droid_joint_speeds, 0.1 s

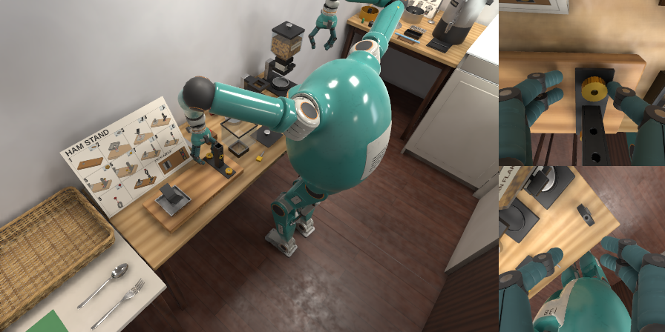R joints 85 104 -42 136 122 -97 -171, 278 -297 321, 1 1 -100, -63 -77 -2, 44, tips 0 -31 145, 12 30 147, -12 30 147. L joints -56 139 32 110 -65 47 -60, 324 375 58, -18 -1 -98, 0 -100 1, 50, tips 0 37 146, 12 -30 147, -12 -30 147. Torso joints 469. Base. Camera -352 883 1059, 40 -47 -79, -73 -69 4

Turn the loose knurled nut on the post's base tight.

[0.00, 0.00, 0.00, 0.00, 0.00, 0.00, 0.01, 0.65, 0.000, 0.000, 0.000, 0.000, 0.000, 0.000, 0.000, 0.000, 0.000, 0.05, -0.10, -0.08, 0.11, -0.11, -0.02, 0.04, 0.63, 0.000, -0.015, 0.001, 0.000, 0.000, 0.000, 0.000, 0.000, 0.000, 0.000, 0.000, 0.000, 0.00]
